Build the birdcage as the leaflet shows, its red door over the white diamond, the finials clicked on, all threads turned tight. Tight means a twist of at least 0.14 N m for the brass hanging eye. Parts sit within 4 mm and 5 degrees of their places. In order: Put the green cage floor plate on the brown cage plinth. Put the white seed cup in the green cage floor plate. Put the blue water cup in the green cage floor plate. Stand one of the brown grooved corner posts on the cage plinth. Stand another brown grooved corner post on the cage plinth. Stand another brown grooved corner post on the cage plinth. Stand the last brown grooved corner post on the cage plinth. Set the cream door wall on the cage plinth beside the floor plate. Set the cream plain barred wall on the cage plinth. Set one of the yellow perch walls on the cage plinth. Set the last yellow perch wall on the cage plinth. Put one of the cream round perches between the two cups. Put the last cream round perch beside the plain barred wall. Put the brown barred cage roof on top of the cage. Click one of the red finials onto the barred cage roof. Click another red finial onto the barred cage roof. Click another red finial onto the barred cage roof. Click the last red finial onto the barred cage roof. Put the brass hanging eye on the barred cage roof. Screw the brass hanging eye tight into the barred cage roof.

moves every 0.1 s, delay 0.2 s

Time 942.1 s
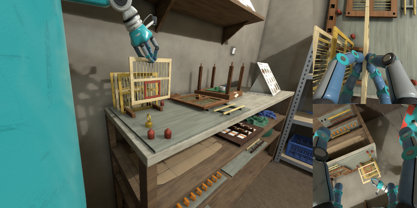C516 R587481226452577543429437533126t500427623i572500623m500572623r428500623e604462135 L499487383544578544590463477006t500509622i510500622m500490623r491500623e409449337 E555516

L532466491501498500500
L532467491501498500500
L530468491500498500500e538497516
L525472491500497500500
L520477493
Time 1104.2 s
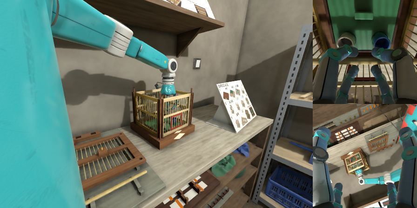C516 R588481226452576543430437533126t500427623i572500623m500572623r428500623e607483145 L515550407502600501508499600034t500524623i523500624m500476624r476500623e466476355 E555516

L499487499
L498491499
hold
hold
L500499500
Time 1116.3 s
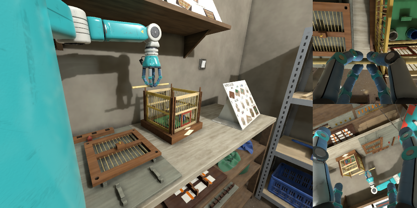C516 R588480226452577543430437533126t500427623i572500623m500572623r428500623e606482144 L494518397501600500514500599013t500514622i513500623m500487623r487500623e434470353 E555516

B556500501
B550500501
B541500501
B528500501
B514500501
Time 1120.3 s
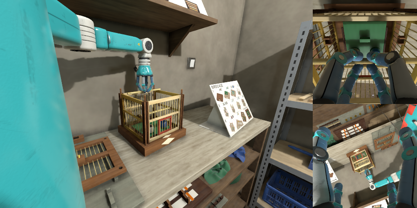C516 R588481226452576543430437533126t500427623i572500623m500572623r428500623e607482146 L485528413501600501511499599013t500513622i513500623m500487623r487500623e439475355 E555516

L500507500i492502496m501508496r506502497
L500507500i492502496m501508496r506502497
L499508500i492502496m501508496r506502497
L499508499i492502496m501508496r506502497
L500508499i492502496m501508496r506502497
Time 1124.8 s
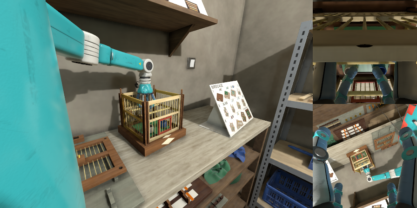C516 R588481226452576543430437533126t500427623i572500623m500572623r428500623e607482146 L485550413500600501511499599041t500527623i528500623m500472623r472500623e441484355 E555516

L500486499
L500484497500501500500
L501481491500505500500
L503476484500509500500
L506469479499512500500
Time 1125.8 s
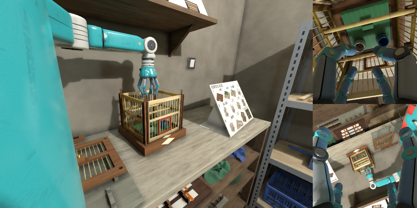C516 R588481226452576543430437533126t500427623i572500623m500572623r428500623e607482146 L491528400501600501535499594041t500527623i528500623m500472623r472500623e434474354 E555516

L504493495
hold
hold
L499499499
hold
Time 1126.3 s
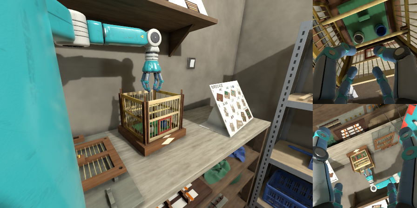C516 R588481226452576543430437533126t500427623i572500623m500572623r428500623e607482146 L494523396501600501542499591041t500527623i528500623m500472623r472500623e435471354 E555516

B494500499
B483500499
L497497498500500500500 B472500500
B460500501
B451500501
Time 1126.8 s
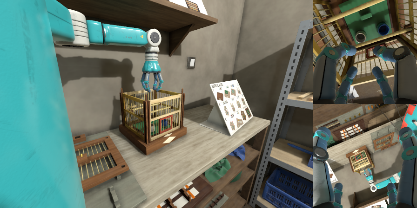C516 R588481226452576543430437533126t500427623i572500623m500572623r428500623e607482145 L494523396500600501542499591041t500527623i528500623m500472623r472500623e434471353 E555516

B444500501
B439499501
B437499501
B438499500
B442500500
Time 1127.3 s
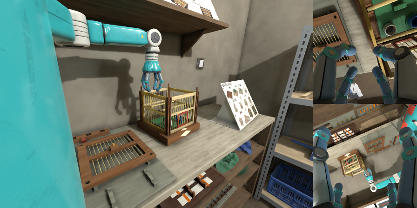C516 R588481226452576543430437533126t500427623i572500623m500572623r428500623e607482145 L494523396500600501542499591041t500527623i528500623m500472623r472500623e435471354 E555516

B449500500
B457500500
B468500500
B482500500
hold
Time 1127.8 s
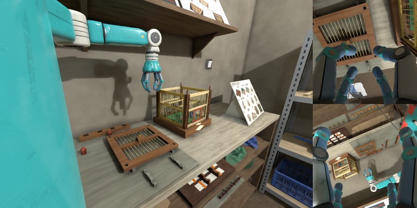C515 R588480226452577543430437533126t500427623i572500623m500572623r428500623e608483146 L494523396501600501542499591041t500527623i528500623m500472623r472500623e435472355 E555516

hold
hold
hold
hold
hold
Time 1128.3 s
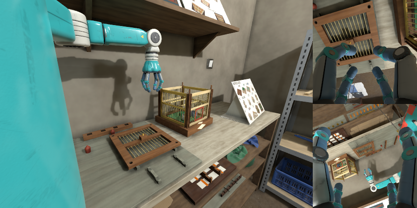C516 R588481226452576543430437533126t500427623i572500623m500572623r428500623e608482146 L494523396500600501542499591041t500527623i528500623m500472623r472500623e435472354 E555516

hold
hold
hold
hold
L496512494500505500500
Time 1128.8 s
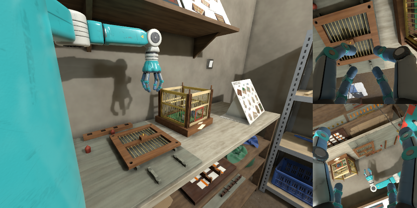C516 R588481226452576543430437533126t500427623i572500623m500572623r428500623e607482146 L494523396500600501542499591041t500527623i528500623m500472623r472500623e435472354 E555516

L492526488500510500500
L489536484500513500500
L487542481499515500500
L488546479499517500500
L488547479500517500500
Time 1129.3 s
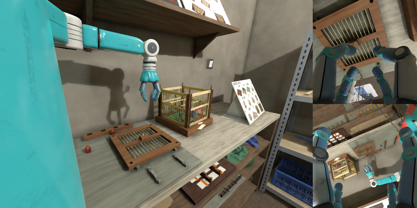C516 R588481226452576543430437533126t500427623i572500623m500572623r428500623e607482146 L491536391500600501556499583041t500527623i528500623m500472623r472500623e430473353 E555516

L489546480500516500500
L489545481500515500500
L492537484500513500500
L494527488500510500500
L497514493
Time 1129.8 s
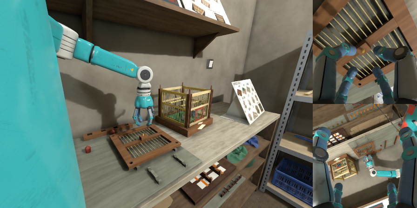C516 R588481226452576543430437533126t500427623i572500623m500572623r428500623e607482146 L485563379499600500580500561041t500527623i528500623m500472623r472500623e425481351 E555516

hold
L499498500500500500500
L499498500
L499499500
L500504500
L500510500500501499500
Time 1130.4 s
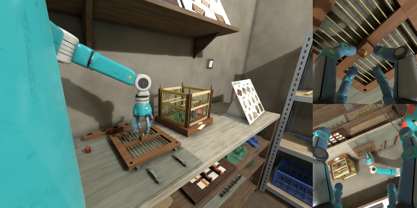C516 R588481226452576543430437533126t500427623i572500623m500572623r428500623e607482146 L484567378499600500582501557041t500527623i528500623m500472623r472500623e424482351 E555516

L500513500
L500513500
L499513501501500500500
L499512500
L500507500
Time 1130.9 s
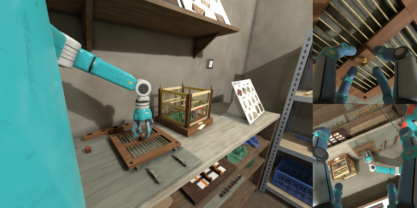C516 R588481226452576543430437533126t500427623i572500623m500572623r428500623e607482146 L484574378500600501583500556041t500527623i528500623m500472623r472500623e426486352 E555516

L500501500500500499500
hold
hold
hold
hold
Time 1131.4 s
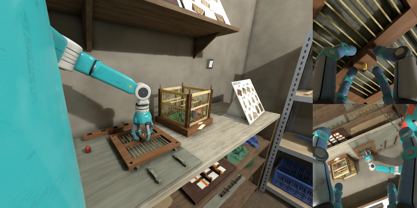C516 R588481226452576543430437533126t500427623i572500623m500572623r428500623e607482146 L484576378501600501583499556041t500527623i528500623m500472623r472500623e426488351 E555516

hold
L499498500
hold
L499499500
hold
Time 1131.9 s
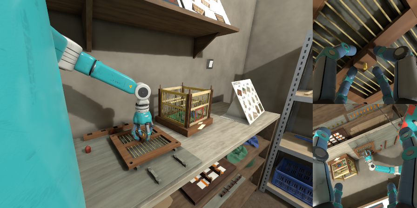C516 R588481226452576543430437533126t500427623i572500623m500572623r428500623e607482146 L484576378501600501583499556041t500527623i528500623m500472623r472500623e426487351 E555516

hold
Lt500496500i495500500m500506500r505500500
hold
Lt500496500i495500500m500506500r505500500
Lt500496501i495500500m500506500r505500500
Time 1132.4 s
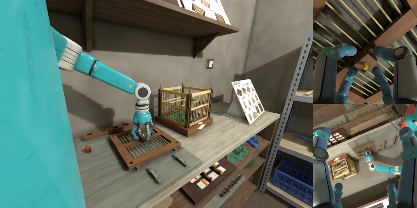C516 R588481226452576543430437533126t500427623i572500623m500572623r428500623e607482146 L484576378501600501583499556035t500524623i525500623m500476624r475500623e426487351 E555516

Lt500496501i495500500m500506500r505500500
Lt500495500i495500500m500502499r505500500
Lt500500499i495500500m500501499r505500500
Li495500500r505500500
Li495500500r503500500
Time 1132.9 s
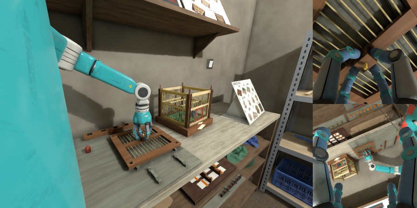C516 R588481226452576543430437533126t500427623i572500623m500572623r428500623e607482146 L484576378501600501583499556029t500521624i518500623m500478624r481500623e426487351 E555516

Lt500498499i498500499m500503499r502500499
Lt500486495i482500490m500519491r518500490
Lt500478489i471500480m500531481r530500480
L500494499t500478488i470500479m500531480r531500479
L499487499i471500480
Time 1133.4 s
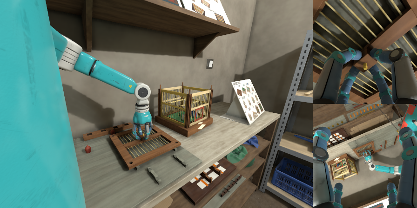C516 R588481226452576543430437533126t500427623i572500623m500572623r428500623e607482146 L484576378501600501583499556026t500520623i515500623m500480623r483500623e426488351 E555516

L500481500t500478487i470500478m500532479r531500478
L500480500t500475485i467500474m500535475r534500474
L502477500t500473482i464500470m500538471r537500470
L507472500t500472481i463500468m500539469r538500468
L513463500
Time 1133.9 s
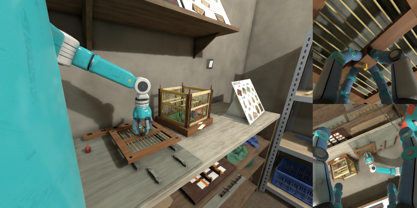C516 R588481226452576543430437533126t500427623i572500623m500572623r428500623e607482146 L484568378501600501583499556025t500519622i515500622m500481623r484500623e424483351 E555516

L516454501
L518450502500501500500
L519449503
L520449505
L520449506
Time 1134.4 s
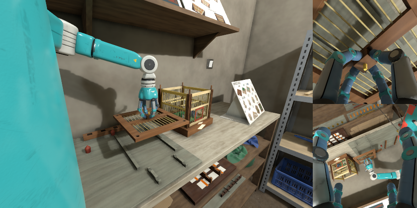C516 R588481226452576543430437533126t500427623i572500623m500572623r428500623e607482146 L493544379501600501583499555025t500519622i515500622m500481623r484500623e427476352 E555516

L520449508
L519450508
L516455507
L512464505
L508477504
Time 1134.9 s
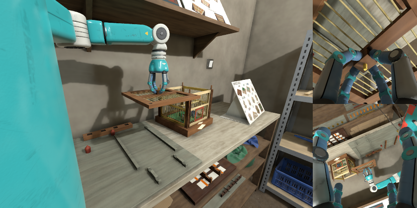C516 R588481226452576543430437533126t500427623i572500623m500572623r428500623e607482146 L504518383501600500583499556025t500519622i515500622m500481623r484500623e437472354 E555516

L503489502
hold
hold
Li464499469
hold
